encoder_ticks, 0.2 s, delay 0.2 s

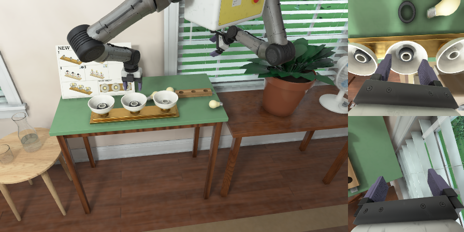R joints -40 -3 13 131 32 -49 99, 267 -256 229, 72 19 -67, 64 -56 52, 94. L joints 28 62 -82 116 39 -63 -158, 277 307 157, 1 0 -100, -69 -73 -1, 63. Torso joints 620. Base. Camera -715 850 874, 60 -50 -63, -63 -78 2
1597,2014,2193,3533,2408,1486,3175,94,2365,2752,1113,3367,2494,1337,245,63,620,0,0,2048

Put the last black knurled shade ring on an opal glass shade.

1596,2013,2193,3534,2408,1487,3175,94,2403,2613,1151,3225,2544,1291,323,67,620,0,0,2048
